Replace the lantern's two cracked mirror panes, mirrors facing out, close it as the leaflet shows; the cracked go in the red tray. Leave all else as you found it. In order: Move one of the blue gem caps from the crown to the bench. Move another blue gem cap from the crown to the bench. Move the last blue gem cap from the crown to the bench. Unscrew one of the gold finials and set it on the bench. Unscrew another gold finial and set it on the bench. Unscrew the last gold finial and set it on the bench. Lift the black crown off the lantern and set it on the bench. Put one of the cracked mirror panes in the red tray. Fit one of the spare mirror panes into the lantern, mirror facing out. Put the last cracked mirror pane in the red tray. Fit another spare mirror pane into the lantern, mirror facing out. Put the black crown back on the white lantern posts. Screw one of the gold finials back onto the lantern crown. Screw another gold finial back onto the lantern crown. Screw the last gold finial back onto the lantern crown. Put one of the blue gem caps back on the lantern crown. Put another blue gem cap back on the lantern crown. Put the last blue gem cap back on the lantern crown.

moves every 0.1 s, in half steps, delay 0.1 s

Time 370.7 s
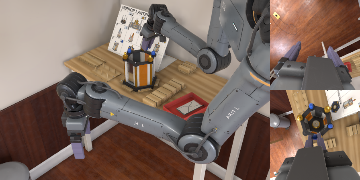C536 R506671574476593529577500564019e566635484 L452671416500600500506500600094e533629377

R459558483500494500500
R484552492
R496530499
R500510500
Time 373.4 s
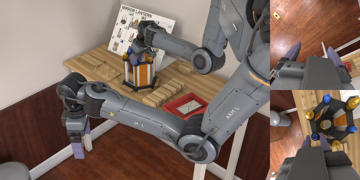C536 R496687570475593528575500567041e560635481 L452671416500600500506500600094e533629377

R498442499500468500540
R495420496500434500532
R499416491499416496500
R509426488498420487500
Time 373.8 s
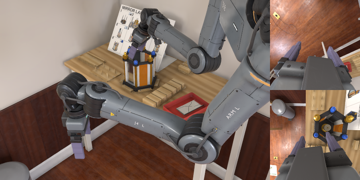C536 R495673569467593518547499588074e556634479 L452671416500600500506500600094e533629377

R517440489501434475500
R523454489507448464500
R522472491511458464500e557512561
R517492493510462472500
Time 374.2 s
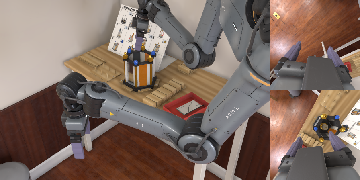C536 R499661567482598508501492600094e553634487 L452671416500600500506500600094e533629377

R510502495506472483500
hold
hold
hold
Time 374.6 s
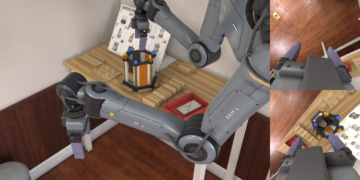C536 R501661566491599510484488598094e559635493 L452671416500600500506500600094e533629377

hold
hold
hold
hold
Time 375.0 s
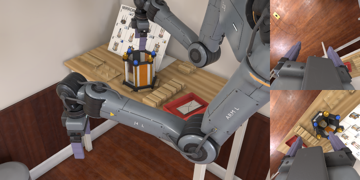C536 R501661566491599510484489598094e559635493 L452671416500600500506500600094e533629377

hold
hold
hold
hold
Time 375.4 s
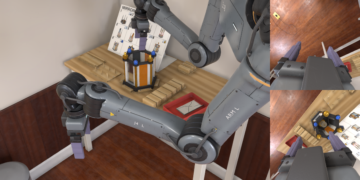C536 R501661566491599510484489598094e559635493 L452671416500600500506500600094e533629377

done
